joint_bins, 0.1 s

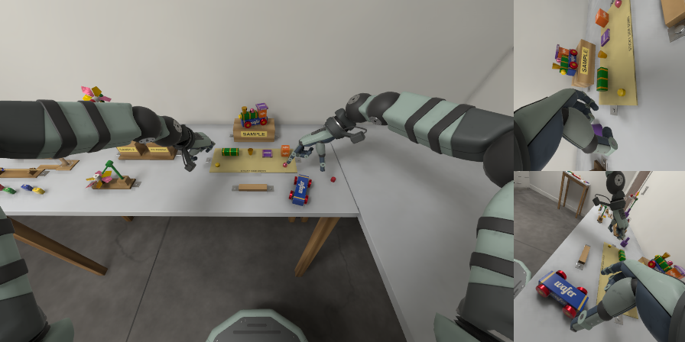R joints 128 30 38 75 14 -65 -72, 530 -146 76, -32 11 -94, 31 95 0, 61, tips 13 -10 103, 13 90 103, 5 37 62, -8 34 55. L joints 140 24 28 98 22 -6 -62, 601 184 48, 21 26 -94, -76 65 1, 22, tips 14 -15 90, 13 -64 91, 5 -37 62, -8 -34 55. Torso joints 540. Base. Head 0 47. Camera 135 0 473, 68 0 -73, 0 -100 0

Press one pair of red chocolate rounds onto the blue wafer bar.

128 128 128 128 128 128 128 192 128 128 128 128 128 128 128 128 128 128 128 128 128 128 128 128 128 128 128 71 128 128 128 128 128 128 128 128 128 128 128 128 128 128 128 128 128 128
